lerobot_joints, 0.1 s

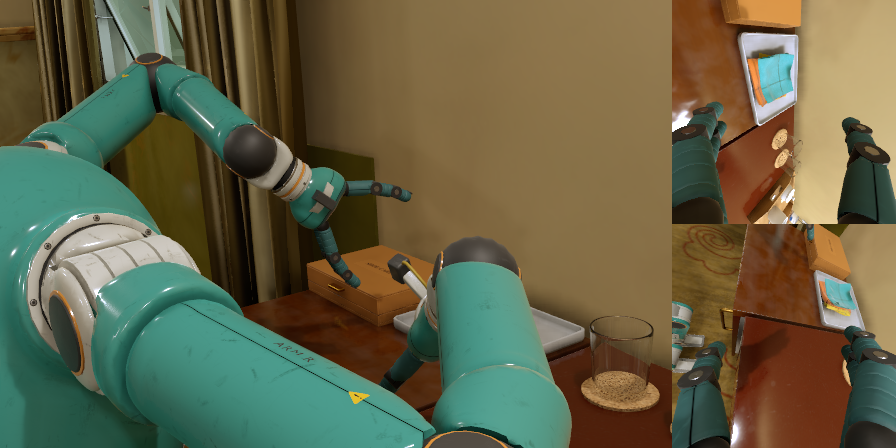R joints 23 84 -1 137 101 -46 36, 392 -169 151, 30 72 -63, 90 1 44, 126, tips 0 -75 145, 12 74 147, -12 74 147. L joints 124 70 -95 137 47 -71 -81, 515 113 202, 75 -13 -65, 64 -9 76, 126, tips 0 75 145, 12 -74 147, -12 -74 146. Torso joints 422. Base. Camera -85 -811 520, 48 84 -26, 85 -52 -7
{"right_j1.pos": 23.3, "right_j2.pos": 84.5, "right_j3.pos": -0.5, "right_j4.pos": 136.7, "right_j5.pos": 100.8, "right_j6.pos": -46.3, "right_j7.pos": 36.1, "right_grip.pos": 100, "right_thumb_x.pos": 0.0, "right_thumb_y.pos": -75.3, "right_thumb_z.pos": 145.2, "right_index_x.pos": 11.5, "right_index_y.pos": 73.7, "right_index_z.pos": 146.6, "right_middle_x.pos": -11.5, "right_middle_y.pos": 74.0, "right_middle_z.pos": 146.5, "left_j1.pos": 123.5, "left_j2.pos": 70.2, "left_j3.pos": -94.5, "left_j4.pos": 137.3, "left_j5.pos": 47.2, "left_j6.pos": -71.5, "left_j7.pos": -81.0, "left_grip.pos": 100, "left_thumb_x.pos": 0.0, "left_thumb_y.pos": 75.2, "left_thumb_z.pos": 145.3, "left_index_x.pos": 11.5, "left_index_y.pos": -74.1, "left_index_z.pos": 146.7, "left_middle_x.pos": -11.5, "left_middle_y.pos": -73.9, "left_middle_z.pos": 146.3, "t1.pos": 422.3, "forward.pos": 0.0, "left.pos": 0.0, "turn_left.pos": 0.0}

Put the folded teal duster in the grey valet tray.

{"done": true}
